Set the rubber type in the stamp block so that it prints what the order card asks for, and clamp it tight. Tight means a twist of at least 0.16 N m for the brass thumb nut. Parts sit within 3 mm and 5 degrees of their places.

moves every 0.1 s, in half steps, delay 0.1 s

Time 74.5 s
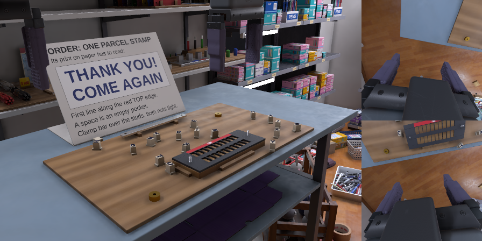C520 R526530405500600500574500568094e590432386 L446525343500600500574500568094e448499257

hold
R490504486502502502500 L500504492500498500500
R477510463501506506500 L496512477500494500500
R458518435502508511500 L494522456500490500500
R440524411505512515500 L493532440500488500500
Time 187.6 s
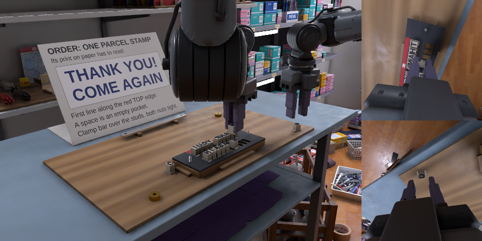C520 R580580473500600500408500461032e635506416 L533577442504599510570504429015e508519357

L500502500
hold
hold
R498516502500494500500 L498510500500502500500
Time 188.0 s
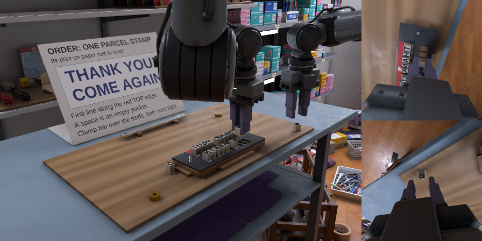C520 R580580473500600500408500461032e635506416 L536577441504599510568505427015e506519357

R495536503500488500500 L498522500
R499540504500490500500 L500526502
R500532500 L500524502
R501520496500498502500 L498518498
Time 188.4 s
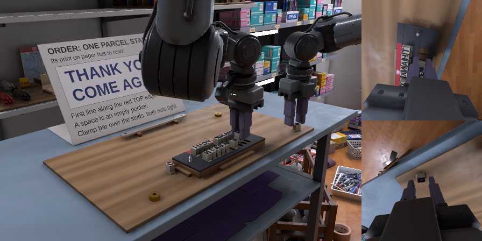C520 R580587474501600500410501456032e644504427 L536582441504599510568505427015e500519359

R500508498500498502468 L496510497
R500502500500500500500 L498506498
L499504494
L499502494496500501500
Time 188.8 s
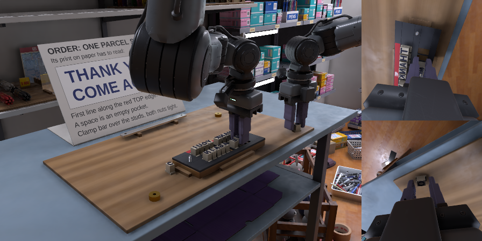C520 R580589473500600500410500455032e646503430 L535584441504599510568505427015e497518360

L500504498491500502500
L500506502489500506500
L502506502486500508500
L502504502489500506500
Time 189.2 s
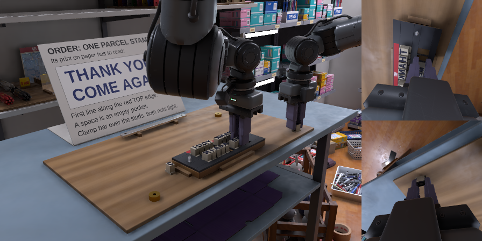C520 R580589473500600500410500456015e646503430 L535585440502600504568502426015e502519361

hold
hold
L500500500500500498513
hold
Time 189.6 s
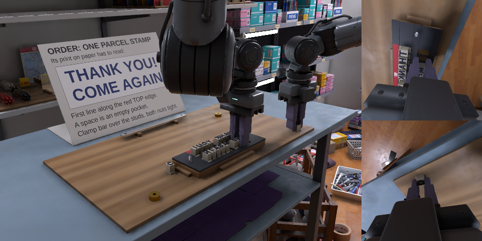C520 R580589473500600500410500456016e646503430 L535585441500600500568500426015e506519364

hold
hold
hold
hold
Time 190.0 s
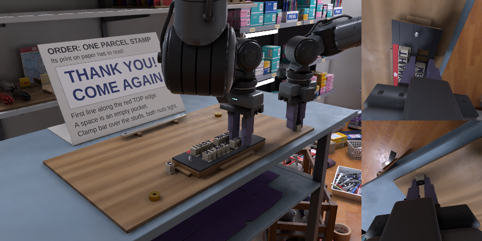C520 R580589473500600500410500456016e646503430 L535585441500600500568500426028e507519364

R500498500
R500488500 L500486500
R500476500 L500468500500500500504
R502464500e457516449 L487466491500502500500
R500454500e420524419 L463478479500504502500
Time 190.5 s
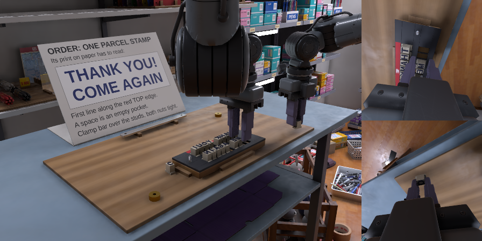C520 R580585474500600500410500455016e645504427 L535581441501600500568500426028e511519362

R484456487500512498500e413516414 L434486461500506502500
R463464472502530498500e448502441 L410492448500510500500
R442474462504550499500e521492506 L405496443500512500500e520496441
R426484451506566499500 L409498446500510502500e513492443
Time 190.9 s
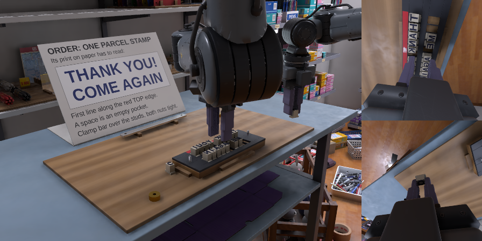C520 R574576470500600501404501471016e630507411 L519578431501600500563500422032e518519353

R416494441506576499500 L408502448500510502500e514492458
R409498435508580502500 L401506444500510500500e517492467
R405502431507582503500 L408508448500510500500e509494475
R409506432507584503500 L430512460500508502500e495498483
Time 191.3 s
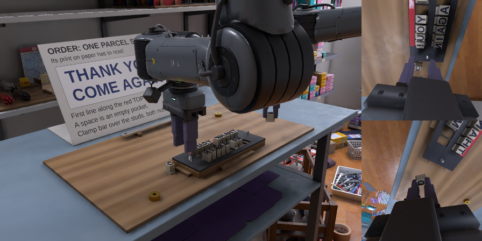C520 R555575456503600507404501528016e640508434 L498579419501600500557500418032e522517343

R420508442507574503500 L457510478e490500490
R437510455506556503500 L481504490e493500497
R461510472504534503500 L498500498500500500500e496498499
R484506487502514502500 Le498500500
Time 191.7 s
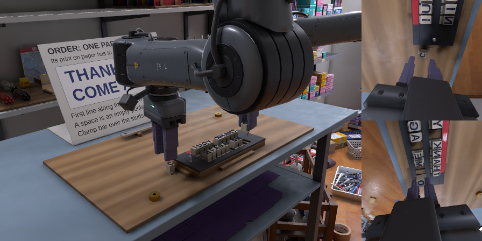C520 R540577445505599510429496571016e627514450 L490580414500600500554500416032e521517341

hold
hold
hold
R500512500 L500522502500494500500
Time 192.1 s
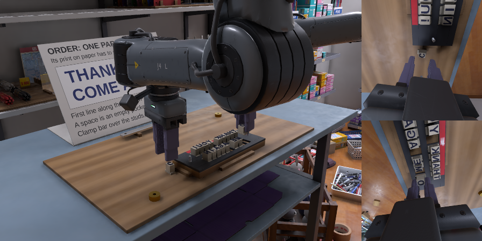C520 R539577444505599511432495573016e624515452 L490580414500600500554500416032e521517341

R500526500 L500542502500488500500
R498526500500502500500 L496542497
R498520500 L500530498
R502516500 L502516498
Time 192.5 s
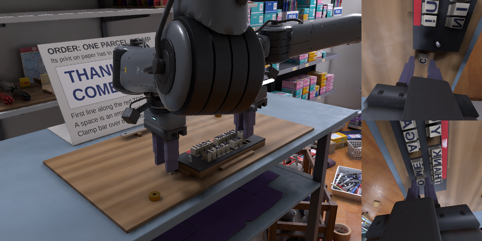C520 R538582444505599511432495574016e624515454 L490588414500600500558500419032e507517336

R500510498 L502506498500500500468
R499504496
R497502493498500502500
R499504496493500503500
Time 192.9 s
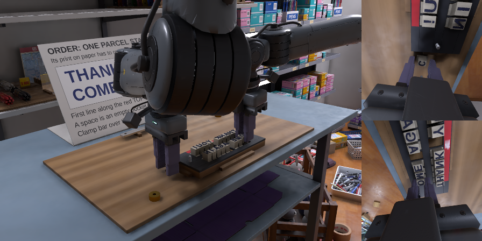C520 R539584444505599511432496574016e623515454 L491589414500600500558500419032e504516335

R499504496491500504500
R498506498487498506500
R500508500484498507500
R502508500
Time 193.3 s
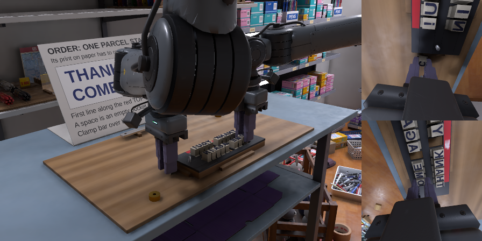C520 R538584444501600502432499573016e626515448 L491589414500600500558500419015e504516335

hold
hold
hold
R500496500511500494500
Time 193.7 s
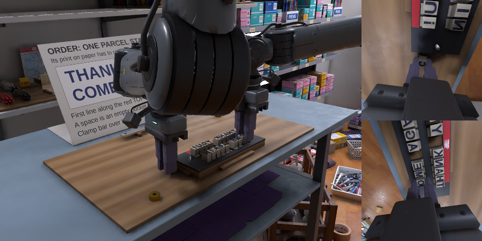C520 R539584444500600500432500574016e627514443 L490589414500600500558500419015e503516335

R500486500520500490500
R499486504516498493500
hold
hold
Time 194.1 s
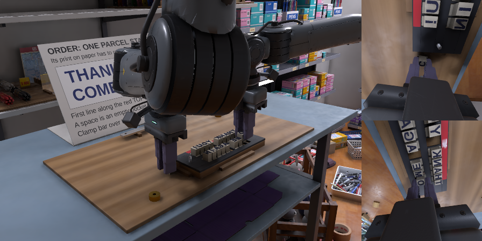C520 R538582444504599511432495573016e624515454 L490589414500600500558500419015e504516335

hold
R500502502
R499504504
R500506502500498500500
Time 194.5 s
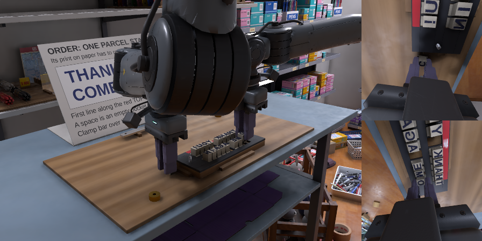C520 R539583444505599510432495573016e624515454 L490589414500600500558500419015e504516335

R500506500
R498506498
R499502496
R500502492 L498500500
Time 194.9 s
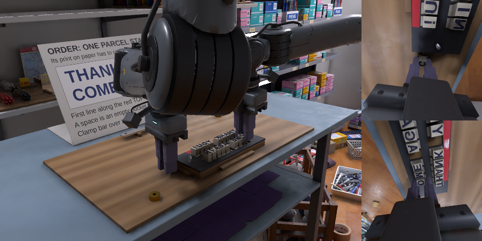C520 R539584444505599511432496573016e623515454 L491589414500600500558500419015e504516335

R500504492
R499504496494500501500
R498504498489500504500
R498506500486500508500
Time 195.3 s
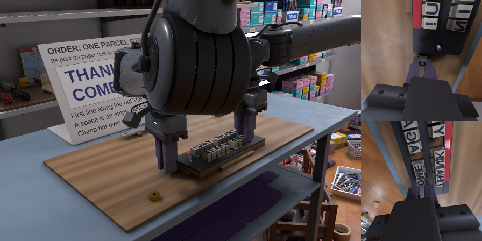C520 R539584443504600508432497573016e623515453 L490589414500600500558500419015e504516335

R500508502486500508500
R500508502491500504500
hold
hold
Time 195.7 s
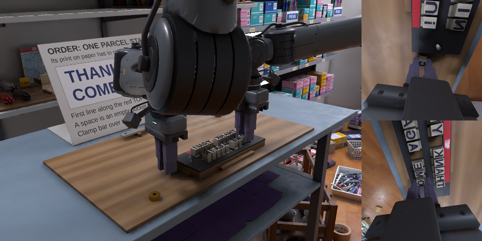C520 R539584444500600500432500573016e627514443 L490589414500600500558500419015e504516335

hold
R498494500511506494500
R500486502522510490500
R499486504515506495500
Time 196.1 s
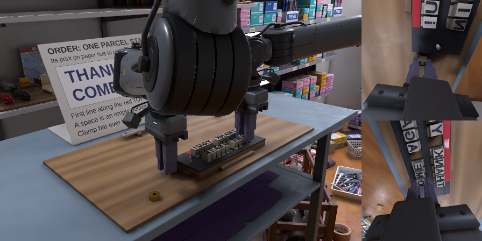C520 R539584443503600506434497575016e626515447 L490589414500600500558500419015e504516335

hold
hold
hold
hold
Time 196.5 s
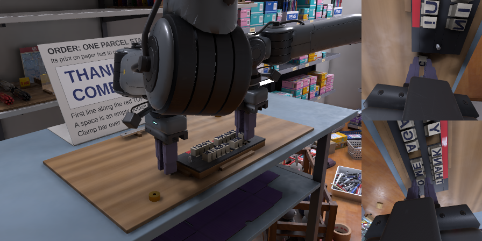C520 R539582443504599510435495576016e624515453 L490589414500600500558500419015e504516335

hold
R500502498500502500500
R500504498
R500506500502502500500
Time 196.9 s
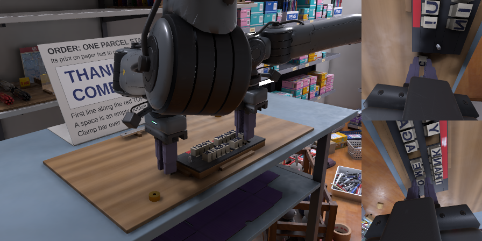C520 R539583443504599510436495577016e624515454 L490589414500600500558500419015e504516335

R500506500
R499504496
R497504493498500500500
R499504496494500501500
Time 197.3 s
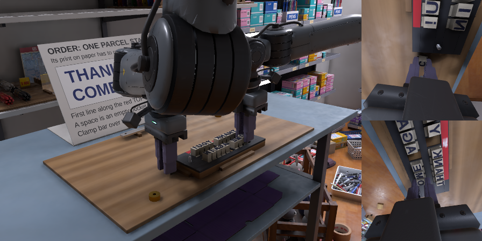C520 R539584443505599511437495577016e623515455 L490589414500600500558500419015e504516335

R498504498491500504500
R498506498486500508500
R500508500484500507500
R500504500491500504500
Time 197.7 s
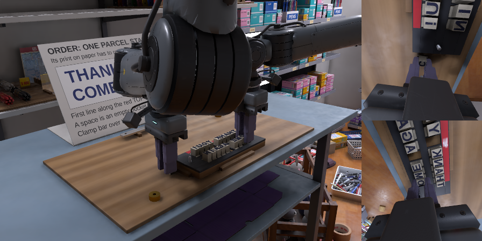C520 R539585443501600502437499577016e626515448 L490589414500600500558500419015e504516335

hold
hold
hold
R500500498500500500513
hold
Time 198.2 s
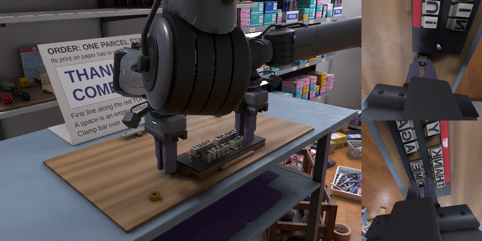C520 R539585443500600500437500577016e627514443 L490589414500600500558500419015e504516335

hold
hold
hold
hold
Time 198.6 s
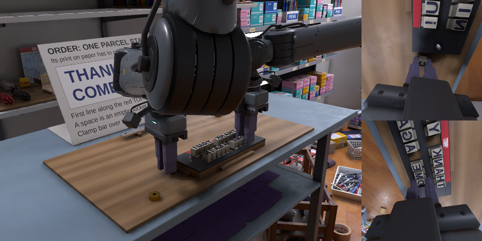C520 R539585443500600500436500577025e627514444 L490589414500600500558500419015e504516335

R500498500 L500498500
R500482500 L500486500
R501466506 L502470500
R507468528 L502458500
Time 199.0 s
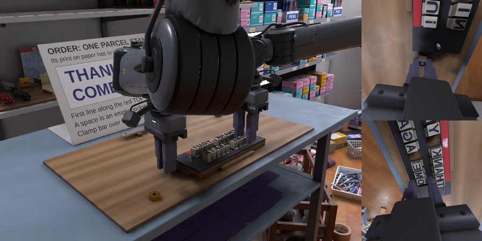C520 R539583443500600500436500577029e627514443 L490588414500600500558500419015e506516335

R514476556 L504454503500496500500
R519484591500498500500 L513460509500476500500e579496521
R524492617 L524466515500454500500e550494504
R529496626500498500500 L538476524500426498500e512496488
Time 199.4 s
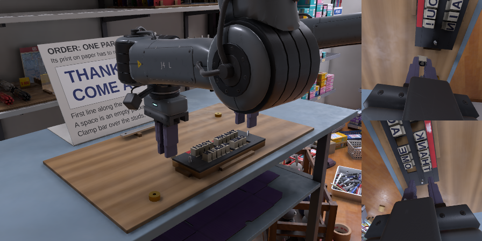C520 R541578456500600500436500577029e627514432 L492579415500600501565500424015e524517341

R528500628 L550488534502404498500e480498478
R528500630502498500500 L556496535503396496500e464500477
R528500630502496498500 L556500535503396496500e462502485
R528498630 L558500538503396494500
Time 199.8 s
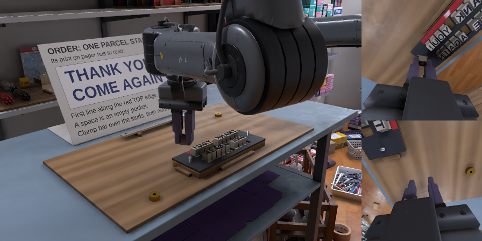C520 R548577483499600499435500576029e612516423 L502575422501600502598500481015e522516337

R526498631502498500500 L558500538503394494500
R526498629502498500500 L556500537503394493500
R528498632 L556500535502394492500
R528498632502498498500 L558500538502396492500
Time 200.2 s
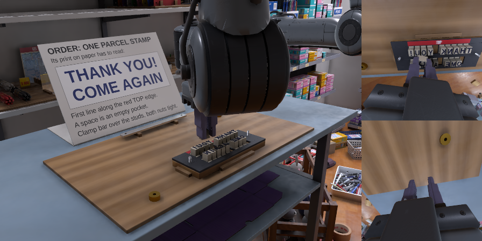C520 R554578511500600499433500575029e597519435 L515575430502600505581495558015e514517338

R526500627 L558500538502396492500
R521498602502498500500 L556498535500394490500
R515496572 L556500535500394490500
R507498536 L556502535500396490500
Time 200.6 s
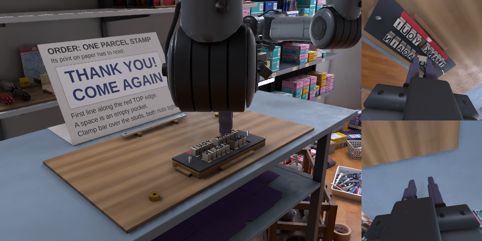C520 R560578538500600499432500574029e592518456 L527575438504600507513492599015e509519344

L555506533500400490500
R500500500 L546508527500418492500
L531510518499442494500
L514506511501468496500
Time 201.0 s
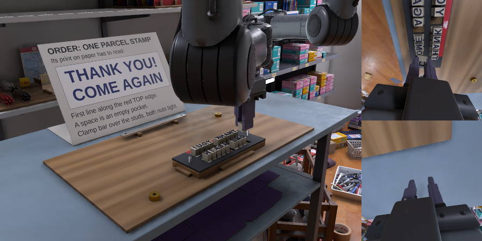C520 R561577542500600500432500574029e592518460 L539576445504599510443494582015e511520354

hold
L500500500500500500500
hold
L500502500
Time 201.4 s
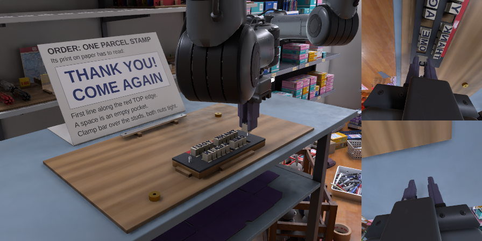C520 R561577542500600500432500574029e592518460 L541577446505599511432495573015e512520356

L498514498
L499526496
L501526496
L500520498
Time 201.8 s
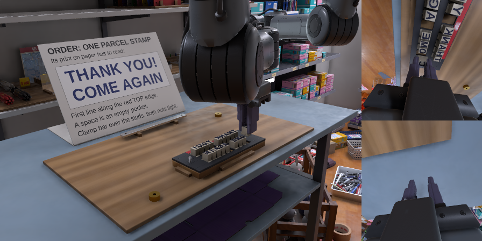C520 R561577542500600500432500574029e592518460 L541580446505599510432496573015e514519355

R500500500 L498514500
L498510500
L499506496
L500502492
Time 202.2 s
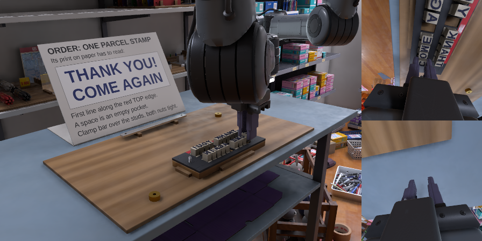C520 R561577542500600500432500574029e592518460 L541584446505599511432495574015e516519354

L499504494496500501500
L500506498489500504500
L500508500484500507500
L500506502486500508500
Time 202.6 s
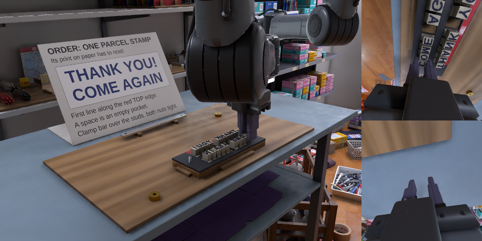C520 R561577543500600500432500574029e592518460 L541584445504600507432497574015e515519356

L500504500491500504500
L500500500
hold
hold
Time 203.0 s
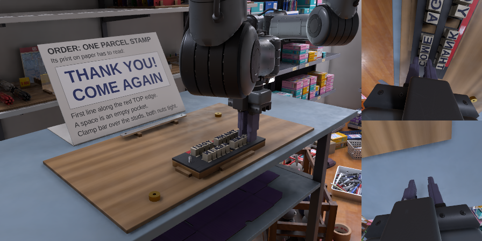C520 R561577542500600500432500574029e592518460 L541585445500600500432500574015e513519362

L500500500500500500513
hold
hold
hold
hold
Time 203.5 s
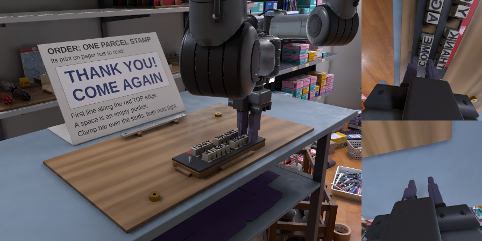C520 R561577542500600500432500574029e592518460 L541585445500600500432500574028e513519362

hold
R493500495500500500506 L500490500
R480502486 L500472500
R462502474 L489466502500512500506
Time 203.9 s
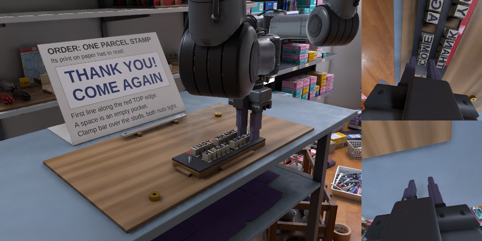C520 R560577542500600500432500574029e592518460 L541583445500600500432500574028e513519362

R446502465 L470474508500532500500
R439502460 L446484514500558500500
R437502457 L425490520500584500500
R437502457 L414494522500598500500
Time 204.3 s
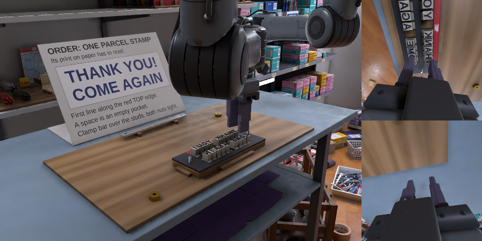C520 R548578534500600500432500574035e591518457 L532578448500600500460500592034e510519361

R437500457 L410498523500600500500
R437498457 L412500524500602500500
R437500457 L412500524500602500500
R437500459 L410500523500602500500
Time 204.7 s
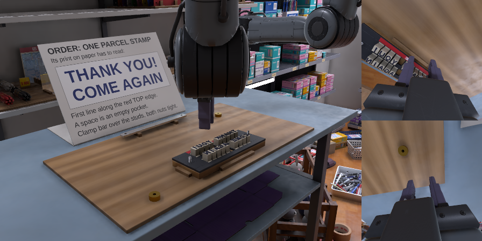C520 R534578524500600500432500574035e589518455 L513578453500600500536500593034e510519362

R437500459 L410500525500602500500
R435500459 L412500526500602500500
R437500457 L412500524500600500500e472490552
R437500457 L410498523500600502500e461486556
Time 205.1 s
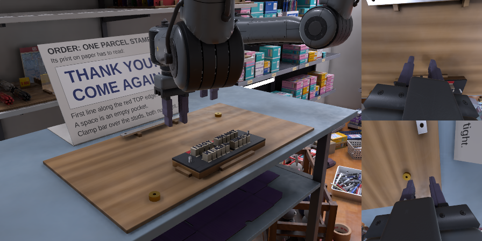C520 R520578515500600500432500574035e586518455 L493578458500600500592500540034e509519369

R437500459 L410498523502602500500e449484553
R439502458 L412502524500602500500e439480553
R437504457 L412504524500602500500e423472552
R444508463 L421508521500588500500
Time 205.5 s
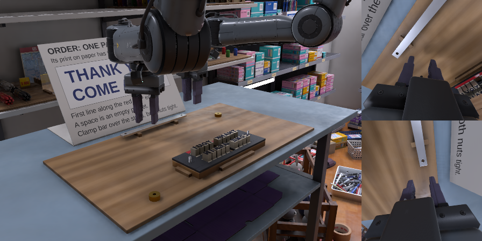C520 R506578505500600500432500574035e581517456 L473578463500600500593500463034e498515382

R457514471 L438514516500568500500
R475516481 L464514509500544500500
L487508502
hold
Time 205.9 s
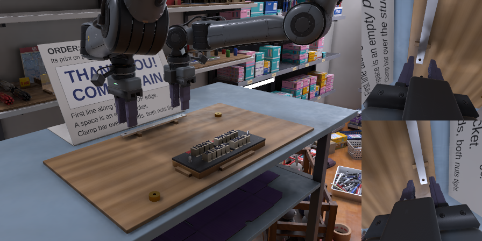C520 R498581500500600500432500574035e576515458 L461581466500600500568500426034e482508389

L502500500
hold
R498508502 L498508502500500500500
R497524504 L497524504
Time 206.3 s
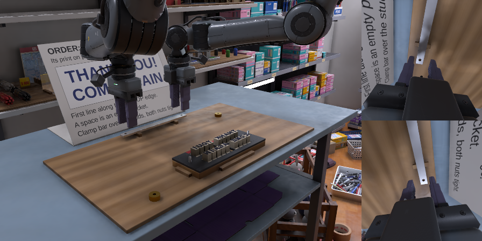C520 R498581500500600500432500574035e576515458 L461581467500600500568500427034e481508389

R499532504 L496532501
R501528504 L498530500
R500520502 L500520500
R500512500 L500512500
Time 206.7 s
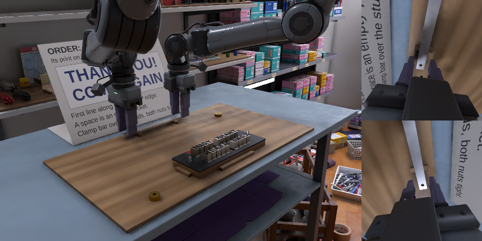C520 R498587501500600500432500574035e576515460 L461587467500600500568500427034e479507389

R500506500
L500502500
hold
R500500500
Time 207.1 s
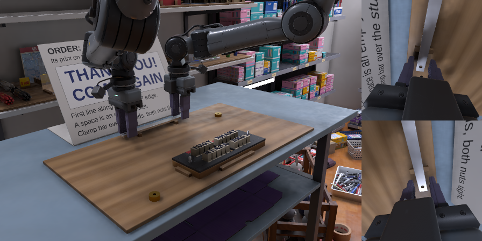C520 R498588501500600500432500574035e576515460 L461589467500600500568500427034e478507389

R500500500500498500466 L500500500500500500466
hold
R500500500
hold
hold
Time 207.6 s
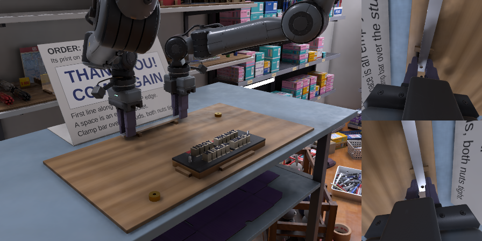C520 R497588501500600500432500573019e576515460 L461589467500600500568500427018e478507389

hold
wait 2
R500480500 L500478500
R503458496 L502458498
R513452484 L515452487
